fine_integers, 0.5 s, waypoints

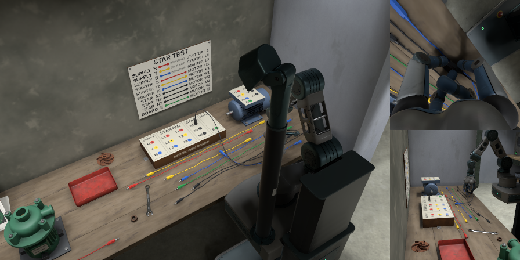R 319 -214 794, 1 -7 -100, -8 99 -7, 0, tips 0 -34 156, 21 0 159, 0 -23 99, -5 0 151. Base. Camera -532 624 2006, 67 -32 -67, -49 -87 -7
31904,-21364,79379,-1250,31322,-1163,0,0,-3435,15644,2071,0,15939,0,-2344,9851,-492,0,15096,0,0,0

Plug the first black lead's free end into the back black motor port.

31964,-21440,81161,-1251,31343,-1016,0,0,-3444,15741,618,0,15266,0,-2344,9891,826,0,14166,3,0,-3
